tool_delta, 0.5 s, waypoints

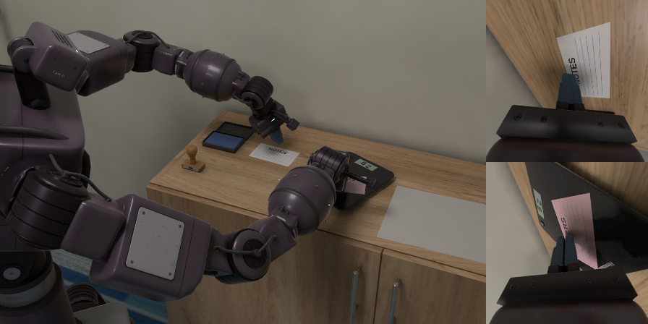R 209 892 1239, 27 68 69, -25 74 -63, 1. L 55 895 1442, 29 94 19, -79 35 -51, 0. Camera 940, -3 56 83, 100 5 0

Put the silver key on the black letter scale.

R500500500500500500519 L500500500500500500501
